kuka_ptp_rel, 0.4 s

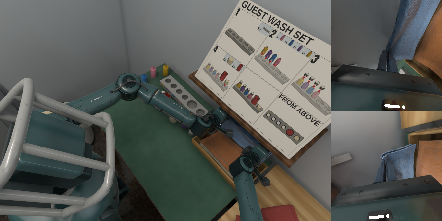R joints 94 45 -108 92 -153 44 -6, 683 -237 143, 89 0 -46, -46 0 -89, 6. L joints 94 2 -107 69 33 -62 3, 682 -42 153, 89 -1 -46, -46 0 -89, 4. Torso joints 281. Base. Camera 112 -287 939, 38 44 -81, 79 -61 4

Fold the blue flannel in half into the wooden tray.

R: PTP_REL {A1 0.18, A2 1.53, A3 -0.58, A4 3.83, A5 2.51, A6 2.70, A7 -0.92}
R: GRIP(6.2)
L: PTP_REL {A1 -0.34, A2 1.05, A3 0.51, A4 3.90, A5 2.16, A6 -2.74, A7 -0.38}
L: GRIP(0.0)
